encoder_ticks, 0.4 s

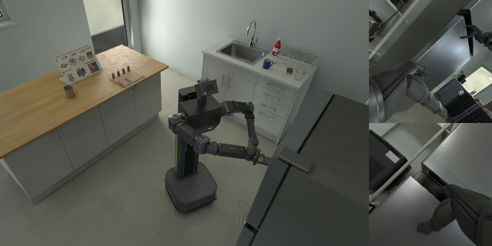R joints 101 -3 -102 60 18 -25 90, 686 203 1128, 59 43 -68, 55 40 73, 61, tips 12 2 104, 18 73 106, 3 77 105, -11 77 102, -23 79 90. L joints -38 63 -6 106 21 38 113, 370 281 850, 27 -96 0, -96 -27 0, 81, tips 12 10 103, 18 -89 104, 4 -89 105, -11 -90 102, -23 -86 87. Torso joints 689. Base. Camera 1249 -734 2287, -67 34 -66, 42 90 4
3192,2015,890,2736,2248,1761,3075,61,12,2,104,18,73,106,3,77,105,-11,77,102,-23,79,90,1612,2762,1984,3252,2289,2478,3338,81,12,10,103,18,-89,104,4,-89,105,-11,-90,102,-23,-86,87,689,0,0,2048

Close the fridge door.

3181,2009,908,2721,2261,1760,3042,62,12,2,104,18,76,106,4,76,105,-11,78,102,-23,77,91,1612,2762,1983,3252,2289,2478,3338,81,13,10,103,18,-89,104,4,-90,105,-11,-90,102,-23,-88,86,689,0,0,2048
